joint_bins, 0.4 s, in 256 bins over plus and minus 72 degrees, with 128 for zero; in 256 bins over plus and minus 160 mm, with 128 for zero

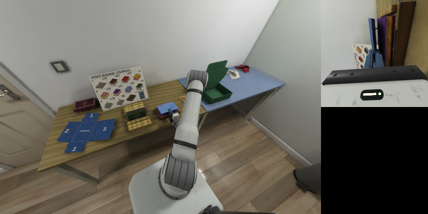R joints 44 60 135 141 97 80, 500 -229 75, 99 -9 -9, -9 0 -100, 5. Torso joints 506. Base. Camera -5 114 758, 61 -31 -73, -45 -89 0

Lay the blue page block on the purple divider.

128 126 129 129 122 129 47 128 128 128 128
